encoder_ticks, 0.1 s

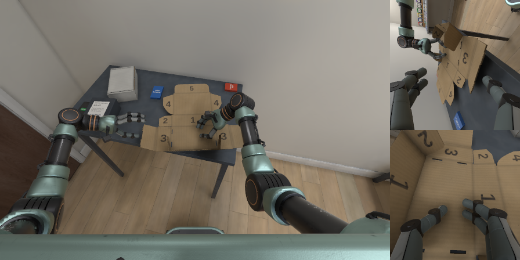R joints 28 -8 68 32 -92 -6, 568 -28 803, 2 62 -78, 98 15 15, 27, tips 0 -23 145, 12 22 147, -12 21 147. L joints 17 28 74 90 -87 -85, 540 239 866, 19 -87 -45, -9 44 -89, 105, tips 0 62 146, 12 -60 146, -12 -60 146. Torso joints 694. Base. Head 0 55. Camera 123 3 1445, 57 0 -82, 0 -100 0
2370,1962,2826,2412,997,1982,27,0,-23,145,12,22,147,-12,21,147,2243,2365,2894,3067,1059,1079,105,0,62,146,12,-60,146,-12,-60,146,694,0,0,2048,2047,2674

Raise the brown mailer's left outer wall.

2365,1964,2813,2406,1004,1976,36,0,-32,148,12,22,147,-12,18,146,2246,2356,2857,3077,1063,1044,106,0,62,146,12,-61,146,-12,-61,146,693,0,0,2048,2048,2674
